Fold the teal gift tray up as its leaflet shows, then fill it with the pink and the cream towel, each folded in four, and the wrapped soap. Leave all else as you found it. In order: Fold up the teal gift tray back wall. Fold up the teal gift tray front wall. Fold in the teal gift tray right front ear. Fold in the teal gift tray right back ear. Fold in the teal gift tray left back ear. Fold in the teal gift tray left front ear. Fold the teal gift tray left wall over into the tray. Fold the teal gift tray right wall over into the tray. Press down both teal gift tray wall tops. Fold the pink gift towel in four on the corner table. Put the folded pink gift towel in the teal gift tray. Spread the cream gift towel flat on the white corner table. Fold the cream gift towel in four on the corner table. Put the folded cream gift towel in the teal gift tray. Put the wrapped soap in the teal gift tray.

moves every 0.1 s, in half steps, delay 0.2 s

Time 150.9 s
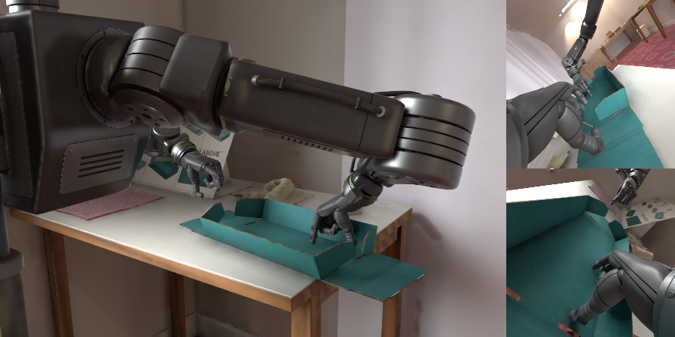C512 R537584461501600500430501571056t514493603i513587605m505537562r492534555l482533550e547521376 L474569502531591474430541559028t512489590i513432592m505463563r492466556l482467550e374529515

Rt500499500 L472512565
Rt499498501 L472516556
L477514543
Rt499498500 L483512531
Rt499498499 L491508519
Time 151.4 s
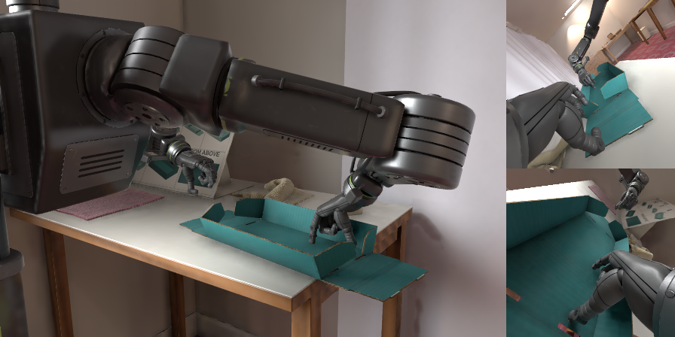C512 R537584461501600500430500571058t513491603i513586604m505537562r492534555l482533550e547521376 L469571516532590472431543559028t512489590i513432592m505463563r492466556l482467550e374531514

Le503494503
hold
hold
Rt500501500
L499498498
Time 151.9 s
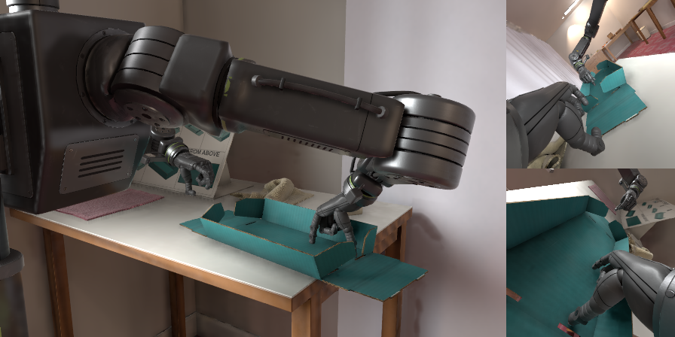C512 R537584461501600500430500571059t513490603i513587604m505537562r492534555l482533550e547521376 L467573519532591473431542559028t512489590i513432592m505463563r492466556l482467550e374531514

Rt500502500
hold
Rt501502501
Rt501503501i502489503
hold
hold
Rt500501500
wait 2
R502508495497500499500
R502508495500500500500
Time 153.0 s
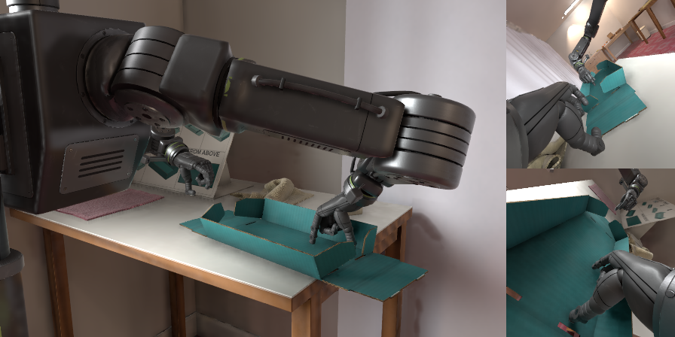C512 R537584461501600500430501571056t513493603i513587604m505537562r492534555l482533550e547521376 L467572519532591473431542559028t512489590i513432592m505463563r492466556l482467550e374530515

R503506492503500503500
R505504491508500508500i501489502
R505502491509500511500
R507500490513500514500t501500500i500494501
R507500490513500514500t501500500
R507498490515500515500i499499500
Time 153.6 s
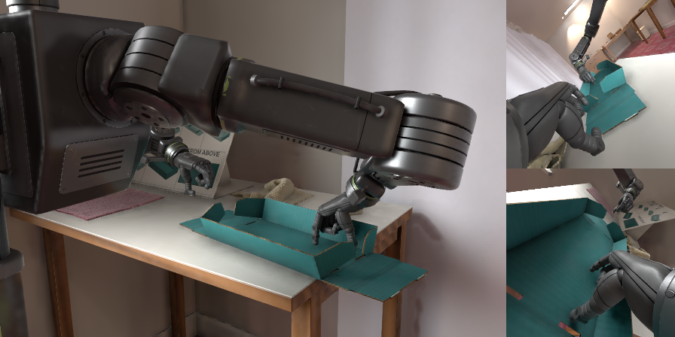C512 R537584461498600503430496571051t513494603i514578606m505537562r492534555l482533550e547521374 L467572519532591473431542559028t512489590i513432592m505463563r492466556l482467550e374530515

R506498493515500513500i499500500
R504498494512500512500t502498500i500501500
Ri500502499
Ri500505498
R499500498503500503500t501499499i499510498
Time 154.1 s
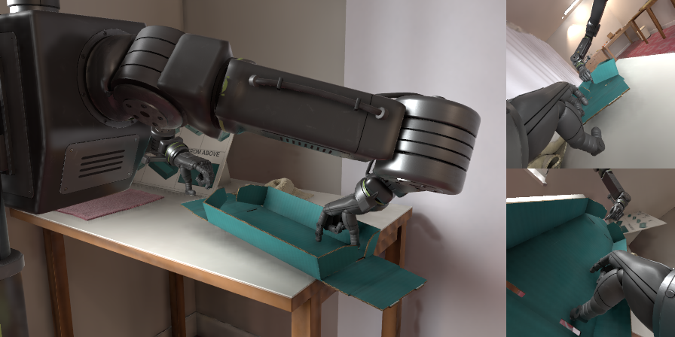C512 R538583460490599511430485570049t513495604i513577607m505537562r492534555l482533550e546521372 L467572519532591473431542559028t512489590i513432592m505463563r492466556l482467550e374530515

Ri499510498
hold
R498502496t502500500
Rt503500501
hold
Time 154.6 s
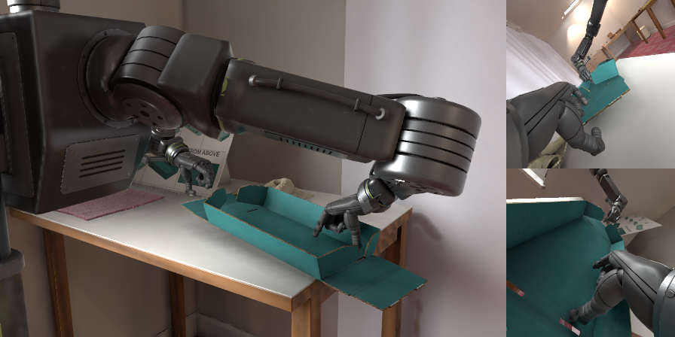C512 R539583460487598513431481570056t514494603i513588604m505537562r492534555l482533550e546522371 L467572519532591473431542559028t512489590i513432592m505463563r492466556l482467550e374530515

hold
Rt502500500
Rt501499499
hold
hold
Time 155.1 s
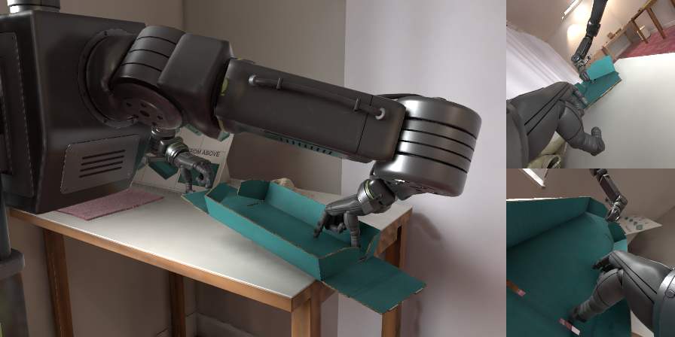C512 R539583460487598514431481570056t515494604i513588604m505537562r492534555l482533550e546522371 L467572519532591473431542559028t512489590i513432592m505463563r492466556l482467550e374530515

hold
hold
L499500498
L502504495
L507510490
L514516483
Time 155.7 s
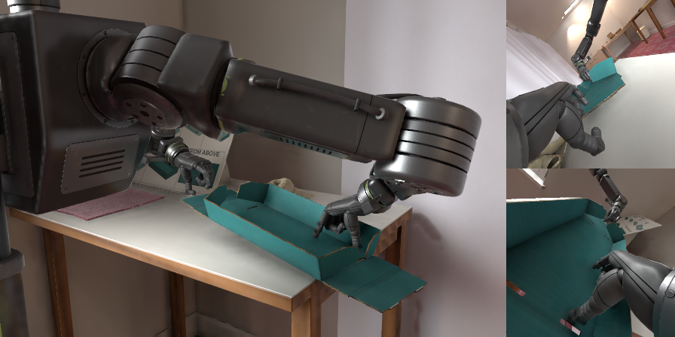C512 R539583460487598513431481570057t515493603i513588604m505537562r492534555l482533550e546522371 L467572519532591473431542559028t512489590i513432592m505463563r492466556l482467550e374530515

Rt501500500 L521518478
L524516474
L526510471
L528506470
L528502470
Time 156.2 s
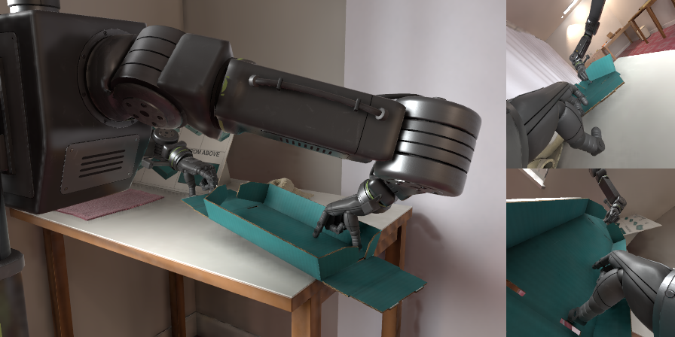C512 R539583460487598513431481570057t515493603i513588604m505537562r492534555l482533550e546522371 L470575516532591473431542559028t512489590i513432592m505463563r492466556l482467550e376532514

L525500472
L518500477
L511500484
hold
hold
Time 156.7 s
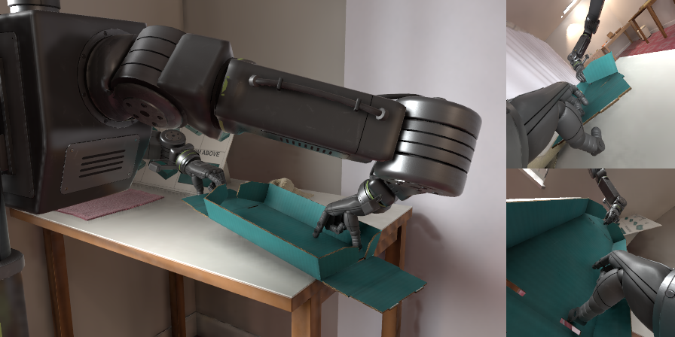C512 R539583460487598513431481570057t515493603i513588604m505537562r492534555l482533550e546522371 L476576511532591473431542559028t512489590i513432592m505463563r492466556l482467550e379533514

hold
hold
R497498499 L498502501
R497496499 L498504501
R497492499 L500508500
R497488499t500501500 L499510498
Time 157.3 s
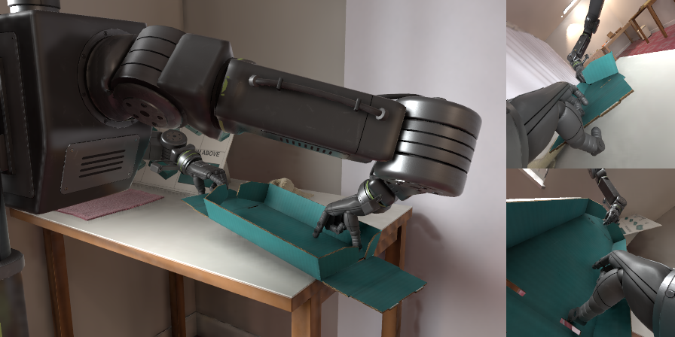C512 R539583460487598513431481570057t515493602i513588604m505537562r492534555l482533550e546522371 L476576510532591473431542559028t512489590i513432592m505463563r492466556l482467550e379534514

R497484499t499500501 L499512498
R497484499t497497501 L497512499
R499486498 L497514499
R499488498 L497514499
R499482498 L497512499
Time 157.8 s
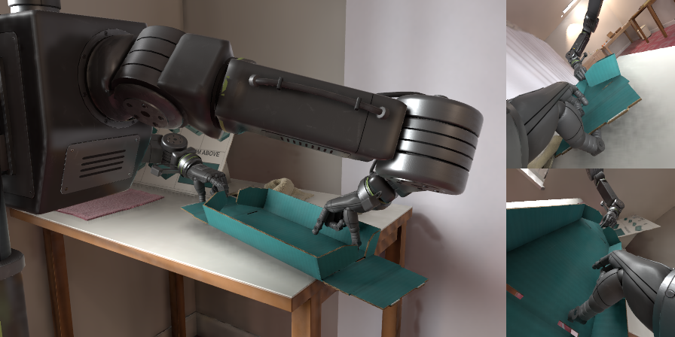C512 R538581460487598514431481570057t515493603i513588604m505537562r492534555l482533550e546521371 L477578510532591473431542559029t512489590i513432592m505463563r492466556l482467550e380535513

R496476500 L497508499
R495468502
R489466505499500498500
R483474505497502493500t500499500
R473484503494504487500
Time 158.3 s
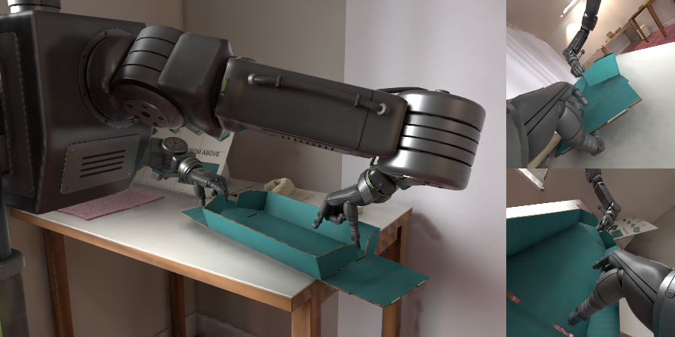C512 R538578460487598514431481570060t513490603i513588604m505537562r492534555l482533550e546519370 L476581510532591473431542559029t512489590i513432592m505463563r492466556l482467550e380536513

R461494502495504483500
R450500500494504481500
R440506498491504480500
R433508497491504480500
R437510495493504484500
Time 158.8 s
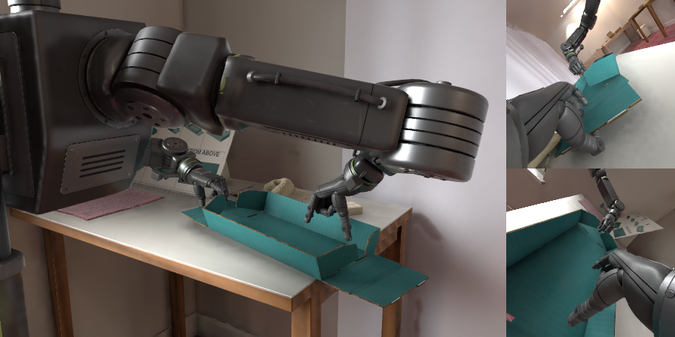C512 R533575460495599511431489572060t513489603i513588604m505537562r492534555l482533550e547517369 L476581510532591473431542559029t512489590i513432592m505463563r492466556l482467550e380536513

R448508497497502488500 L499500498
R466504498
hold
R493500499499500498500
hold
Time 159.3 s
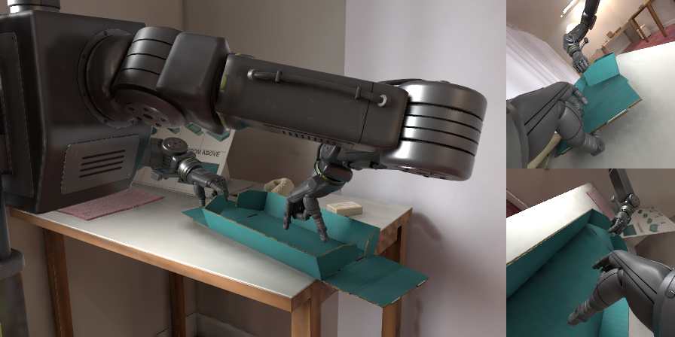C512 R523576460506600506432500573061t513489603i513588604m505537562r492534555l482533550e547517370 L476581510532591473431542559029t512489590i513432592m505463563r492466556l482467550e380536513

hold
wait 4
R498498496
hold
hold
hold
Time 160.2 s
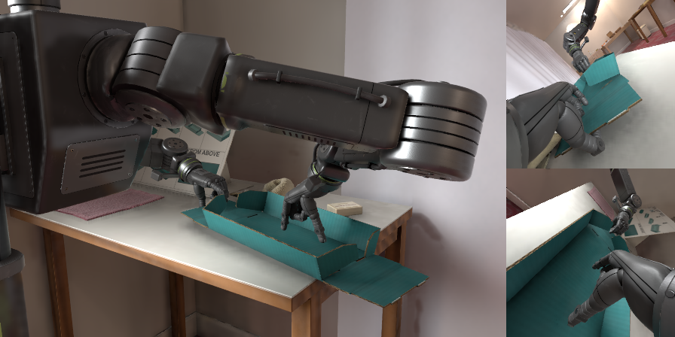C512 R522577460507600506432500573061t513489603i513588604m505537562r492534555l482533550e547518370 L476581510532591473431542559029t512489590i513432592m505463563r492466556l482467550e380536513

R497498499
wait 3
Rt506504501i501504499m500500502
Rt531523501i503509496m499501515r500499506l500500501
Rt548548489i506522488m498528540r498510531l499501516
Rt541568472i508526482m498572534r495547545l493522535
Rt508573461m499587505r494583521l486559527
